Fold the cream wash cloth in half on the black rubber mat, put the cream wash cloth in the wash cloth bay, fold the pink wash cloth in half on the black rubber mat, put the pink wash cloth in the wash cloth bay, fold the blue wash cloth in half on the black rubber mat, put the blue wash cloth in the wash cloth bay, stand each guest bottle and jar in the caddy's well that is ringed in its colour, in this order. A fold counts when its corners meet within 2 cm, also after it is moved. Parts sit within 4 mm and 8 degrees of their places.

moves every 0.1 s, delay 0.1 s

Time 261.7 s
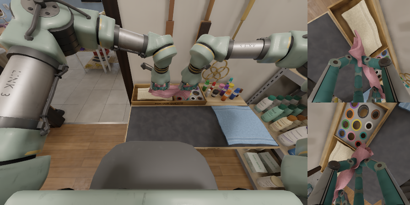C548 R542590360500595531500531405002t500488646i506504644m493504644e603524309 L507590360500595532500468595004t500512643i508495642m493495642e443513320 E500549

R475497517 L475497516m524515480
R477497516 L477497516501500500500
R478498516501500500500 L478498517
R480498516 L480498517i475515479
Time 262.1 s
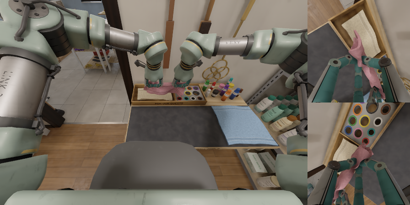C548 R534590366500595532500532405002t500488646i506504644m493504644e595524314 L500589366500595533500467595004t500512643i508495642m493495642e437514319 E500549

R481499516 L481499517
R483499516501500500500 L482499516501500500500
R484499516 L483499516
R485499516 L484500516
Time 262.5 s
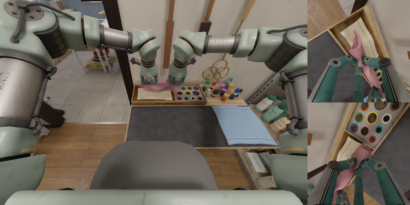C548 R529590372500595533500533405002t500488646i506504644m493504644e589524317 L494589372500594533500467594004t500512643i508495642m493495642e434515320 E500549

R486500516501500500500 L486500515501500500500
R488500515 L488500514
R489500514502500500500 L489500513
R490500512 L490500513501500500500
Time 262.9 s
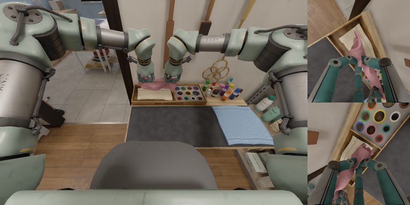C548 R525590377500594533500533406002t500488646i506504644m493504644e584526319 L490590377500594534500466594004t500512643i508495642m493495642e432517320 E500549

R491500511 L491500512
R492500510 L492500511
R493499509 L493499509
L495499505
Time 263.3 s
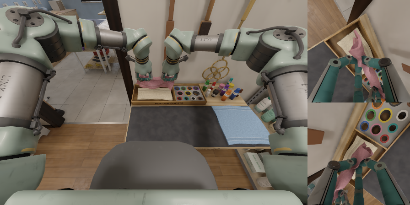C548 R522591381500594534500534406002t500488646i506504644m493504644e580526320 L488590381500594534500466594004t500512643i508495642m493495642e431518320 E500549

L497499502
R499499500
hold
hold
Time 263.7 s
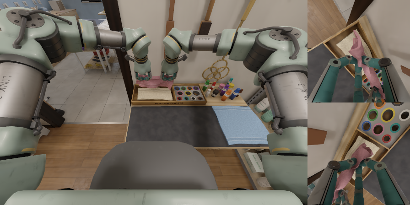C548 R522591381500594534500534406002t500488646i506504644m493504644e579527321 L487590381500594534500466594004t500512643i508495642m493495642e431519320 E500549

hold
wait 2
R501499498
L501498498
hold
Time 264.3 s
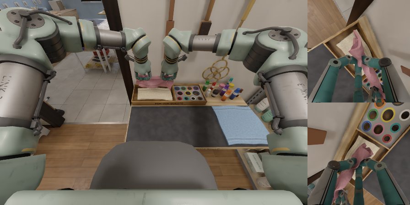C548 R522591381500594534500534406002t500488646i506504644m493504644e579527321 L487590381500594534500466594004t500512643i508495642m493495642e431519320 E500549

hold
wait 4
R500499501 L500500501
R500500504 L500502503
R500501506 L500503505501500500500
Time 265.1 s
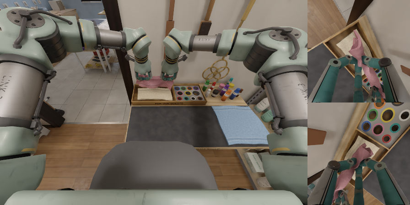C548 R522591382500594534500534406002t500488646i506504644m493504644e579527321 L487590381500594534500466594004t500512643i508495642m493495642e432519320 E500549

R500501508501500500500 L500504507
R501502509 L500504508
R501502509 L500505508501500500500
R501502510501500500500 L500505509
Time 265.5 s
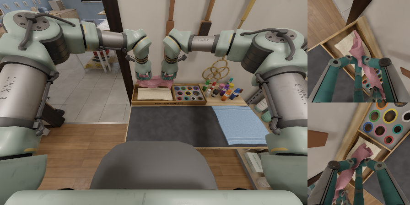C548 R522592384500594535500535406002t500488646i506504644m493504644e578528321 L487592384500594535500465594004t500512643i508495642m494495642e433521321 E500549

R501503511502500500500 L500506509502500500500
R500503512 L500507510
R500504513 L500507510502500500500
R500505513502500500500 L500508510502500500500
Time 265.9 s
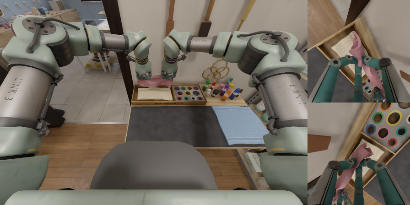C548 R522593388500593536500536407002t500488646i506504644m493504644e576530322 L487594387500593536500464593004t500512643i508495642m494495642e434523322 E500549

R500505513 L500508510
R501506513502500500500 L500509510502500500500
R501506514502500500500 L500508511
R500507515 L500509511502500500500
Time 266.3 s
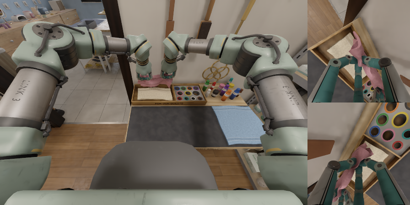C548 R522595393500593537500537407002t500488646i506504644m493504644e574532323 L488597391500593538500462593004t500512643i508495642m494495642e436526323 E500549

R500507515502500500500 L500509512502500500500
R500508514502500500500 L500510511502500500500
R500508512503501500500 L499510510502500500500
R500509509 L499510506502500500500
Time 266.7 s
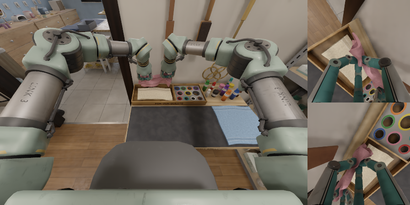C548 R522598398500592539500539408002t500488646i506504644m493504644e571535324 L488601395500592539500461592004t500512643i508495642m494495642e438530324 E500549

R500509505502500500500 L499510503502500500500
R500510502502500500500 L500510499502500500500
R500510499502500500500 L500509497502500500500
R500511496502500500500 L500509495502500500500
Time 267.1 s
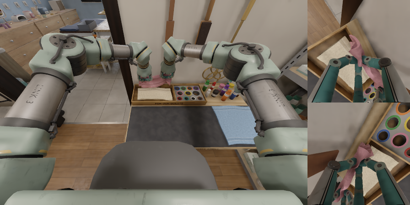C548 R522601400500591541500541409002t500488646i506504644m493504644e571538325 L488604396500591541500459591004t500512643i508495642m494495642e438532325 E500549

R500510495502500500500 L499509494502500500500
R500509491 L499509491
R500509487 L500508488502500500500
R501509483501500500500 L500508486
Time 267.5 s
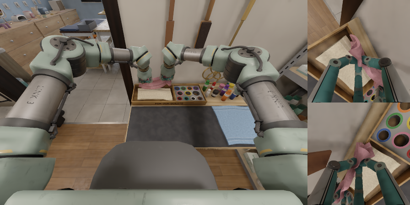C548 R522605399500591542500542409002t500488646i506504644m493504644e572540325 L487607395500590543500457590004t500512643i508495642m494495642e436533325 E500549

R501509481 L500507484
R501509480502500500500 L500507484501500500500
R500509480 L500507484t500478486e498500500
R500510481 L500508485501500500500
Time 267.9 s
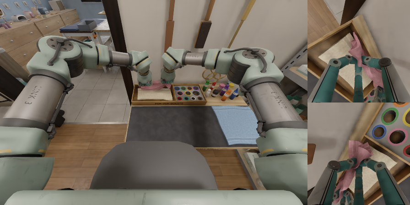C548 R522608394500590544500544410002t500488646i506504644m493504644e577540324 L488610391500590544500456590004t500512643i508495642m494495642e434533325 E500549

R499510481 L500508485
R500510482501500500500 L499508486501500500500m524515480
R500510483e505504499 L499508486501500500500
R500510484e504503499 L500508487
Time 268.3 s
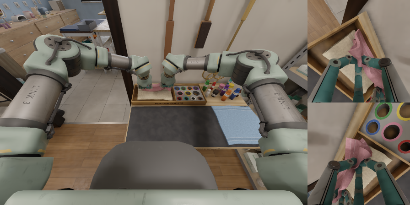C548 R522612388500589545500545411002t500488646i506504644m493504644e579541323 L488613386500589545500455589003t500512643i508495642m494495642e433532324 E500549

R500510486501500500500 L500508487502500500500
R500510487502500500500 L500508489
R500510488502500500500 L500508489502500500500
R500510489502500500500 L499508491502500500500
